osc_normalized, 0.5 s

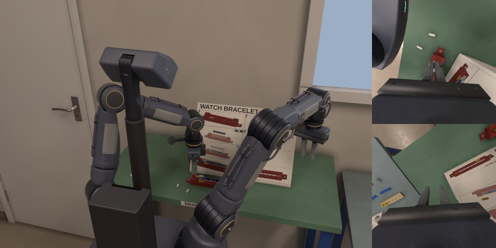R 383 -473 180, 0 0 -100, 41 91 0, 23. L 336 -54 71, 0 1 -100, 96 28 0, 5. Base. Camera -766 -379 887, 84 27 -47, 29 -96 -3

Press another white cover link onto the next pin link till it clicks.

[0.000, 0.000, 0.000, 0.000, 0.000, 0.000, 0.59, 0.063, -0.236, -0.029, -0.004, 0.008, -0.382, 0.99, 0.000, 0.000, 0.000]
